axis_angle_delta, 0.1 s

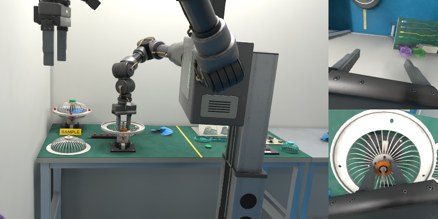R 365 -400 900, 0 0 -100, 88 47 1, 38. L 497 392 1293, 0 0 -100, 0 100 0, 110. Base. Camera 300 1204 1368, -8 -97 -22, -100 6 7

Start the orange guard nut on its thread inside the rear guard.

right position: 0.1 0.1 -0.5; rotation: 0.00 0.01 -1.00 3.7; gripper: 0.0
left position: 0.0 0.0 0.0
base: 0.0 0.0 0.0
